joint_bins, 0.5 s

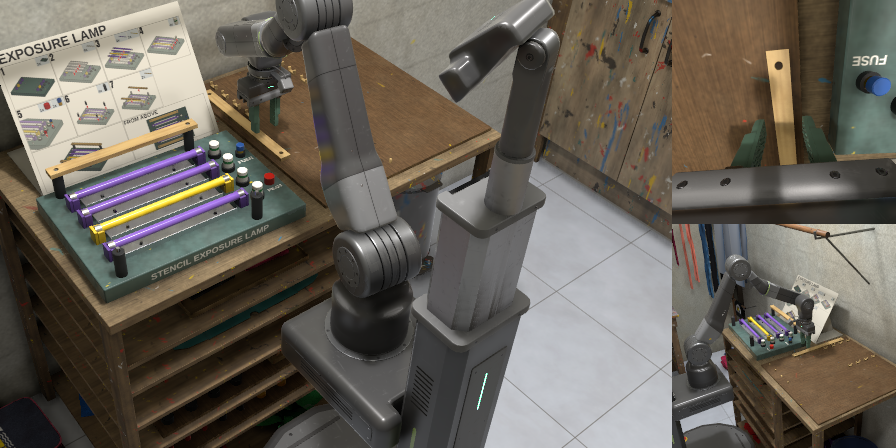R joints 7 40 77 0 63 -7, 585 -134 63, 0 0 -100, 0 100 0, 40. Torso joints 354. Base. Camera -704 769 1135, 57 -50 -65, -63 -78 5

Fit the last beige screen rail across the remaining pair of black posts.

125 162 80 128 142 131 92 128 128 128 128
